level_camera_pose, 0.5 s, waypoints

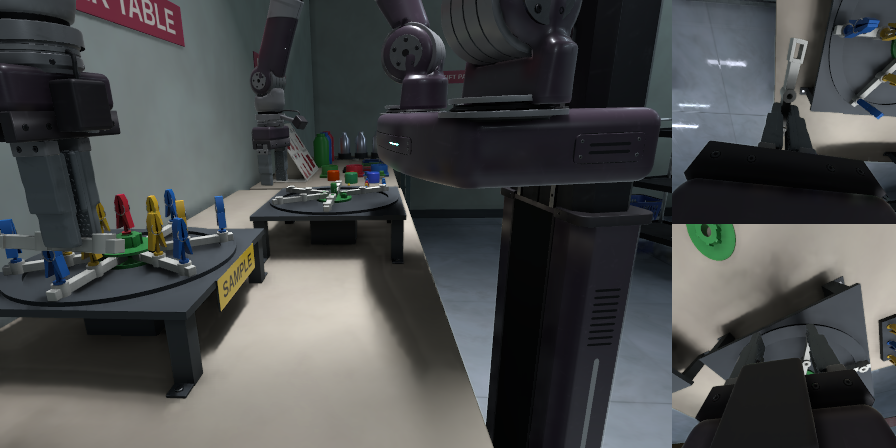R -155 148 972, 0 100 0, 37 0 93, 62. L -222 85 318, 1 100 0, 21 0 98, 11. Base. Camera 291, -1 27 96, 100 3 0
R461537493500600500537500593062 L445521329501600500521500598011 B500500500

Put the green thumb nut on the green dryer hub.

R417560483500600500477500597062 L445521329501600500521500598000
